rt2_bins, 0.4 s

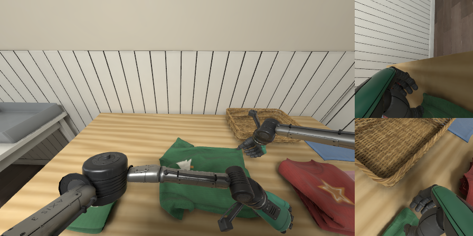R 553 -340 44, 25 43 -87, 20 -90 -38, 34, tips 14 22 125, 21 71 125, 4 71 125, -12 72 122, -28 74 109. L 283 -291 46, 38 -36 -85, 70 71 1, 34, tips 15 -23 124, 21 -71 125, 4 -71 125, -13 -72 122, -27 -74 109. Base. Head 0 29. Camera 141 0 527, 82 0 -57, 0 -100 0

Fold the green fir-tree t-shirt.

0 127 121 145 118 128 135 146 128 125 128 128 130 128 128 130 128 128 131 128 128 130 128 129 127 147 134 135 138 146 128 130 128 128 126 128 128 126 128 128 126 128 128 126 128 128 128 128 128 128
